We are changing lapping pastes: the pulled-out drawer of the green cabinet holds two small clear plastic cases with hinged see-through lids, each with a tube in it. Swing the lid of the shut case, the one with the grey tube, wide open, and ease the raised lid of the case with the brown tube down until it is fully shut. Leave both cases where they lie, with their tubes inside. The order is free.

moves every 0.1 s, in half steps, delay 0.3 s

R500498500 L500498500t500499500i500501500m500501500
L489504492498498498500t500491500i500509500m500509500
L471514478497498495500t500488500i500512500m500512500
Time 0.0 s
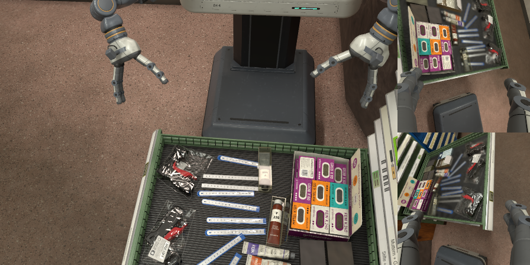C554 R445731455537567435410543492126t500425646i512574647m488574647e440690512 L577716438450580468415460535126t500575645i512426647m488426647e603673481

L450528464493496493500t500489500i500511500m500511500
L433540455490492490500t500492500i500511500m500511500
L426546450488490488500t500494500i500511500m500511500
L429550442488492488500t500494500i500511500m500511500
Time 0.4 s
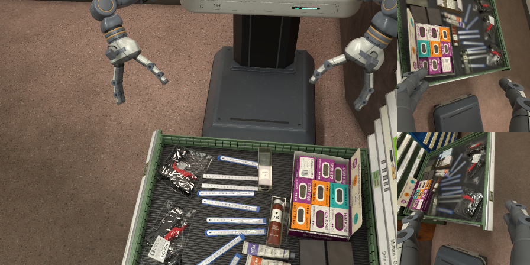C554 R445731455537567435410543492126t500425646i512574647m488574647e440690512 L572719433452581466413464534109t500564646i512438647m488438647e597675479

L437550433488492488500t500494500i500511500m500511500
L444552429486492487500t500493500i500511500m500511500
L450554428486490487500t500492500i500504500m500504500
L455556424488490488500t500492500i500504500m500504500
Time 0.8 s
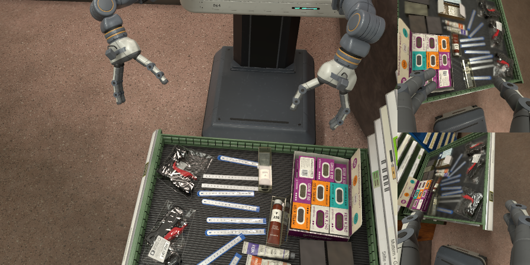C554 R445731455537567435410543492126t500425646i512574647m488574647e440690512 L558730421462582457409474531088t500556646i512451647m488451647e582682472

L459558423488492486500t500491500i500504500m500504500
L464560422488492486500t500502500i500501500m500501500
L468560423488492488500t500495499i500508499m500508499
L472562422488492488500t500499500i500502500m500502500
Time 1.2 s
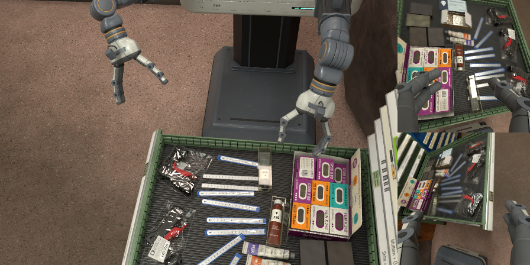C554 R445731455537567435410543492126t500425646i512574647m488574647e440690512 L548741405472581448405485527072t500546646i512458647m488458647e569692462

L474566424488492488500t500496500
L475568426488492490500t500495500i500502500m500502500
L479560439491494492500t500497500i500499500m500499500
L484548454
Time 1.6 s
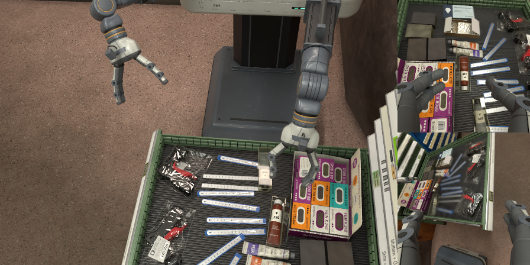C554 R445731455537567435410543492126t500425646i512574647m488574647e440690512 L542755389483579441403496523066t500544646i512461647m488461647e559704449

L493530474
L498512489
hold
hold
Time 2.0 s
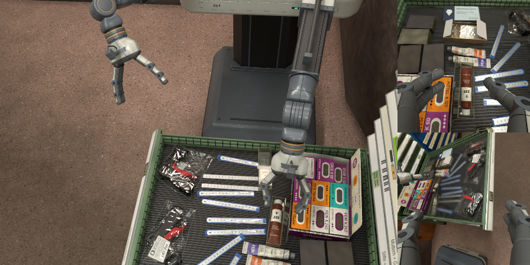C554 R445731455537567435410543492126t500425646i512574647m488574647e440690512 L539765378487577437402500520063t500541646i512461647m488461647e553714440

hold
hold
L502494502
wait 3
L499518496498500500500
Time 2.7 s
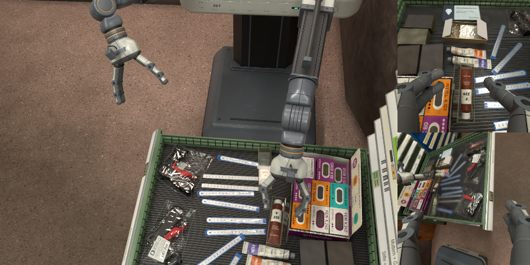C554 R445731455537567435410543492126t500425646i512574647m488574647e440690512 L539765378487577437402500520063t500541646i512461647m488461647e553714440

L496540491
L493550493
L494544499
L489530504
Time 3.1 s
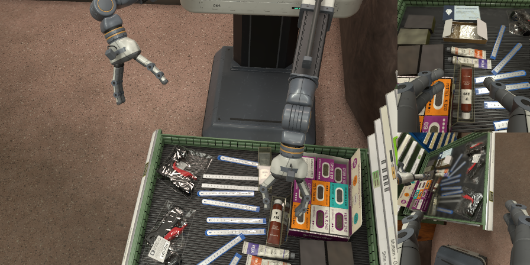C554 R445731455537567435410543492126t500425646i512574647m488574647e440690512 L538768377487576437402500520063t500541646i512461647m488461647e553718439

L480514507
L474498507
L472490507
L472490507
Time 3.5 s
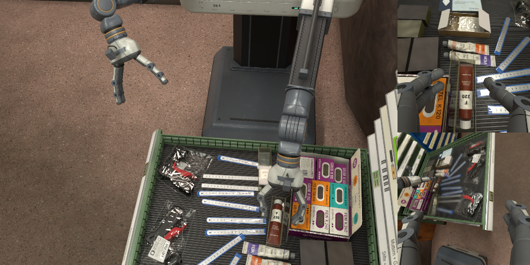C554 R445731455537567435410543492126t500425646i512574647m488574647e440690512 L536776377487576437402500520063t500541646i512461647m488461647e550724439

L470496507
L470502507
L474508507
L477516506
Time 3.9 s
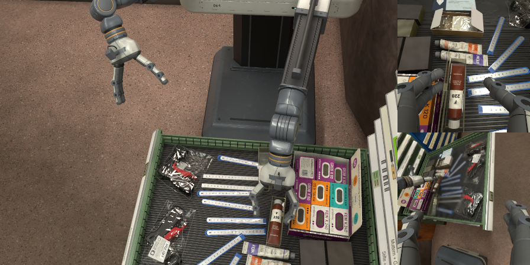C554 R445731455537567435410543492126t500425646i512574647m488574647e440690512 L531775378487576437402500520063t500541646i512461647m488460647e545723440

L479520506
L485524505
L491526504
L496526501
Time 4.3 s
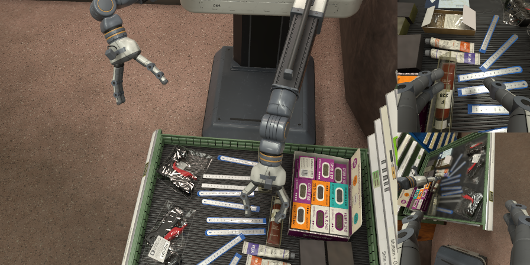C554 R445731455537567435410543492126t500425646i512574647m488574647e440690512 L525778379487576437402500520063t500541646i512461647m488460647e541726441

L498532502
L500528502
hold
Lm500503503
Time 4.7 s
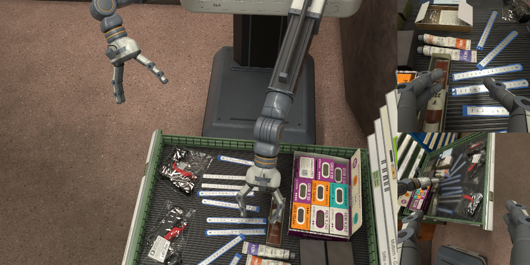C554 R445731456537566435410543492126t500425646i512574647m488574647e440690512 L523781379488576436402502520064t500541646i512461647m488458645e539729441

hold
R502500498500498500500 L502524502m500504503
R514506490497492504500 L502516502
R526512480493484507500 L501504504
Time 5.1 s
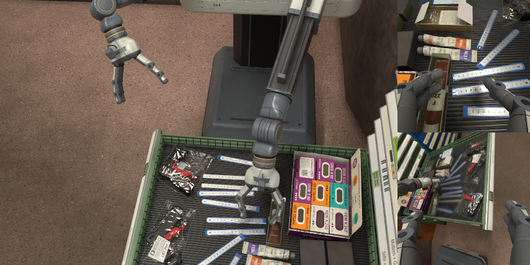C554 R445731456537566435410543492126t500425646i512574647m488574647e440690512 L523781379489575435402504521065t500541646i512461647m488458645e539729441

R540520469488474508500 L502490511m500504502
R547524464486468510500 L505474517
R552526461484464511500 L505460525502498502500m500503501
R552526461484464511500 L508456536502496498500m500499499
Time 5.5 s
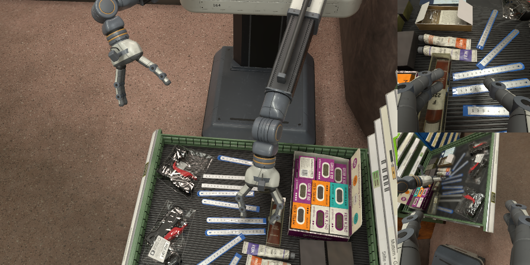C554 R448733453540565436410540484126t500425646i512574647m488574647e441693509 L523781380489576436402503521064t500541646i512461647m488459647e539728442

R552526461486464512500 L508464544505496495500
R550526461486466512500 L509470549505494493500
R552524459484466511500 L509476550505494493500
R552524459484466511500 L510482553504494491500
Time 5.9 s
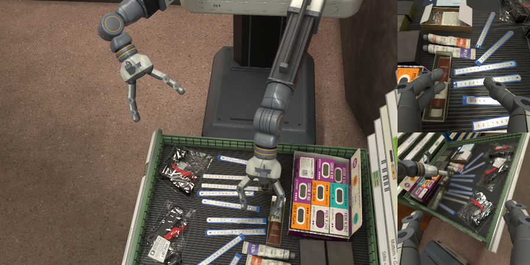C554 R459739445551562440414530458126t500425646i512574647m488574647e444699499 L524774386490577437402502519063t500541646i512461647m488462648e540720448

R552526461484464511500 L510486553504496491500
R550526461486464512500 L510490555506496491500
R550526459486466512500 L510492555505494493500
R550524459484466511500 L510496555505494493500
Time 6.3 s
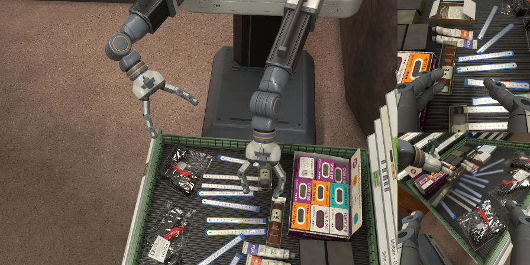C554 R470745437560560447426517435126t500425646i512574647m488574647e447704488 L526770396497580440401508515063t500541646i512461647m488461647e538716457

R550524459484464511500 L510498555506494491500
R552524461484464511500 L510500555506494491500
R552526461486466510500 L510504555504494491500
R552526461486466510500 L510506555503496493500
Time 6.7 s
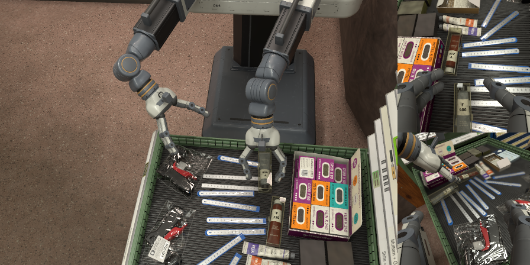C554 R480750428567560457444503417126t500425646i512574647m488574647e451709474 L529769408503582443401512512063t500541646i512461647m488461647e537714466

R552526461484466511500 L508508554505496493500
R554526463484466511500 L510510553506494491500
R554526463484466511500 L508514546505494493500
R554528463484464511500 L507514540503496494500
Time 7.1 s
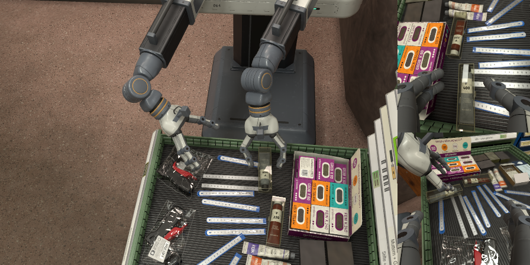C554 R491756420572561468467491406126t500425646i512574647m488574647e457714460 L531770419510583445402518509063t500541646i512461647m488461647e536714474

R555528466486464512500 L507514530
R557528466486466512500 L504510521
R561532467484468511500 L502506511
R563536467486470512500
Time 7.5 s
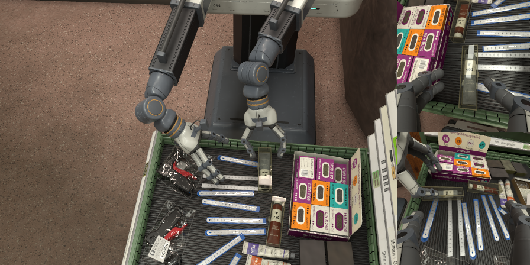C554 R502763413574564479492478403126t500425646i512574647m488574647e465718447 L532774428516584448403522506063t500541646i512461647m488461647e536716481

R560534475491480506500
R548528483 L500496500
R528516491
hold
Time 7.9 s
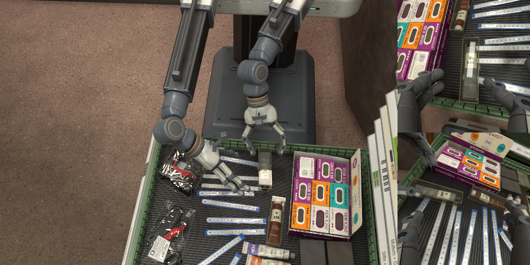C554 R515770406572568489516469406126t500425646i512574647m488574647e476722435 L533775430516584448403522506063t500541646i512461647m488461647e536717482

hold
hold
hold
R500496502
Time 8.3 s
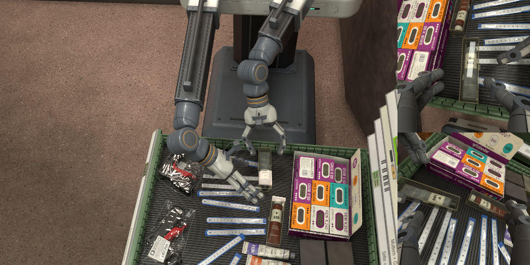C554 R520773404573568490517468407126t500425646i512574647m488574647e479725434 L532775429516584448403522506063t500541646i512461647m488461647e536717482

R502494502
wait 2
R500496502
hold
R500500502 L500500502t500496500i500504500m500504500
R505512507 L500516502t500495500i500505500m500505500
R510524510 L498532500500502500500t500495500i500505500m500505500
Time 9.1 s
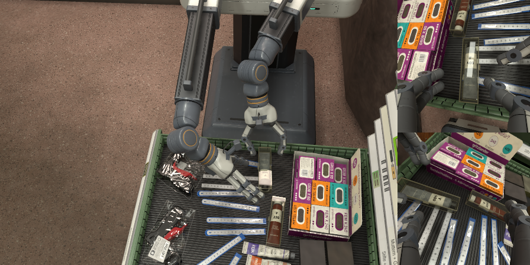C554 R520773404573568490517468407126t500425646i512574647m488574647e479724434 L532775429516584448403522506063t500541646i512461647m488461647e536717481

R515530509 L498542500t500495500i500505500m500505500
R513528505 L498542500502502500500t500495500i500505500m500505500
R511524504 L498538502t500494500i500505500m500506500
R511522504 L498530500500500500500t500494500i500505500m500506500
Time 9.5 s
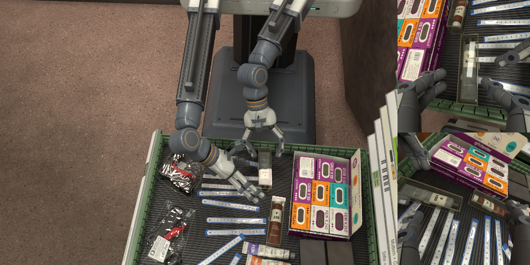C554 R521777406573568490517468407126t500425646i512574647m488574647e480728435 L532781429516584448403522507053t500535646i512466647m488466647e535722481

R512518502 L500518502t500494500i500505500m500506500
R512514500 Lt500494500i500505500m500506500
R510508500 L502500502t500497500i500502500m500506500
R510504500500498502500 Lm500501499
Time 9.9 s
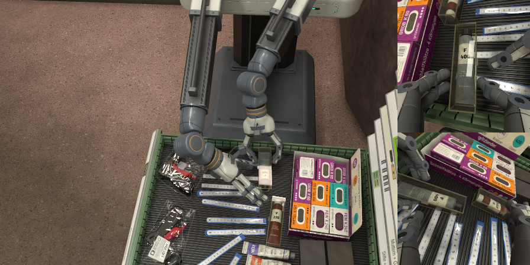C554 R524782406573568490517468407126t500425646i512574647m488574647e482732436 L532788429516584449403522507039t500528646i512471647m488473647e535727480

R510500500 Lt500488496i500509497m500508497
R508498500500500500500 L502502500500500498500t500477491i500518494m500517494
R508496501 L500506500500500490500t500470487i500524492m500523492
R508496501 L498512502499500482500
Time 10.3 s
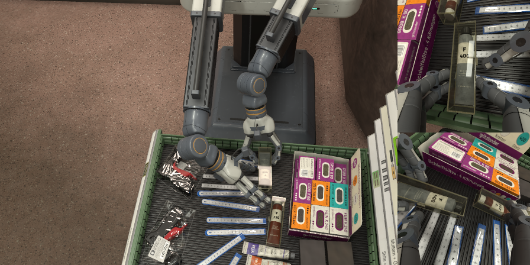C554 R526784406572569490518468407126t500425646i512574647m488574647e484734435 L532788429515584449403522507036t500527646i512472647m488475647e535727480

R510498500 L498518502498500477500
R511500498 L498524502498500477500
R514500499 L495524503501500484500t500474489
R516498499 L493522503
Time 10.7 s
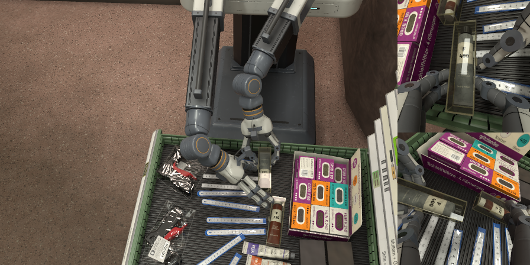C554 R527784406572568490517468407126t500425645i512574647m488574647e485734435 L531788429523582447405531507033t500523644i512472647m488474646e530729480

R516492499t500502501 L495522503501500492500
R514486501 L498522502502500490500t500480492
R512482500t500505502 L498522502502502490500
R512480500t500506503 L498522502502502490500
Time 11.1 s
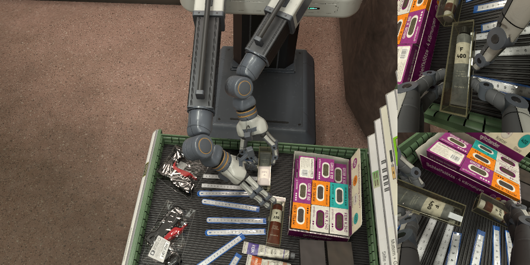C554 R529784406572569491519468407126t500421644i512574647m488574647e487733434 L530789429528580447407537506033t500517641i512466648m488469647e526731480

R512478500t500508503 L498522502502502490500
R510476500t500509504 L498522502502502490500
R508476500t500511505 Lt500486496
R508482500t500512505 L500520502503502494500
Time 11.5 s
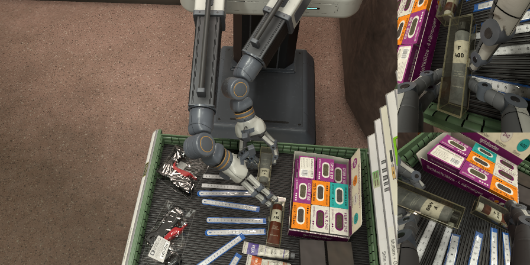C554 R529782406572569490520467408126t500419643i512574647m488574647e487731435 L530790429532578447409541505033t500513639i512462648m488465649e524733480

R506486499t500512505 L504512503504502503500
R500492498 L508506501503502515500
R500492498 L510500500502500521500
R500492500t500497499 L510496500502500521500
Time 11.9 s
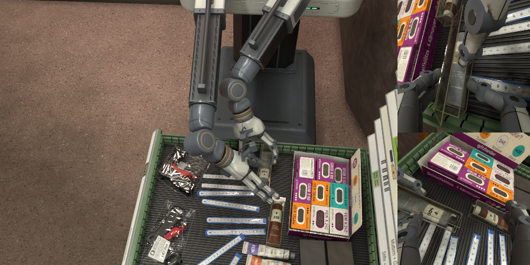C554 R530778406572569491519468407126t500428647i512574647m488574647e488728435 L530790429533578447410543506032t500513639i512462648m488465648e524733480

Rt500494498 L506498499501500514500t500483493i500531491
Lt500480491i500528492m500528491
Rt500496498 Li500525492m500525492
hold
